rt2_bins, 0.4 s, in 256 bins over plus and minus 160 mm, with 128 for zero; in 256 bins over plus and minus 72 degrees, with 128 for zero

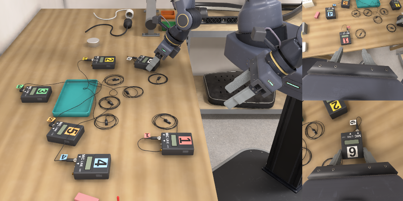R 300 -415 18, 29 -47 -83, -86 -52 -1, 64. L 408 26 156, 42 -52 -74, -78 -63 0, 60. Camera 943 403 586, -50 -64 -58, -79 61 0

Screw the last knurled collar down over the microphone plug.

0 128 128 129 128 128 128 61 128 128 128 128 128 128 116
